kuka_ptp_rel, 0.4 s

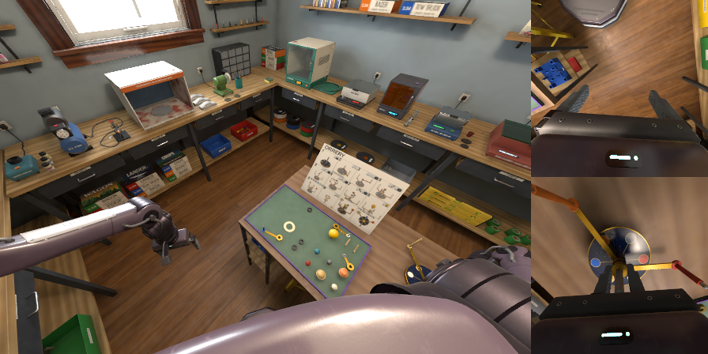R joints -27 52 33 38 -63 -19 2, 112 -703 70, 0 0 -100, -19 98 0, 27. L joints 76 42 -113 87 -57 -9 134, 458 233 139, 0 0 -100, 0 100 0, 110. Torso joints 925. Base. Camera 130 -22 854, 64 -17 -75, -26 -97 0

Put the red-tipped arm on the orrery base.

R: PTP_REL {A1 -1.76, A2 0.02, A3 1.34, A4 2.05, A5 -0.85, A6 -0.17, A7 1.28}
R: GRIP(39.0)
L: PTP_REL {A1 -0.02, A2 0.02, A3 -0.01, A4 -0.07, A5 0.04, A6 0.05, A7 -0.08}
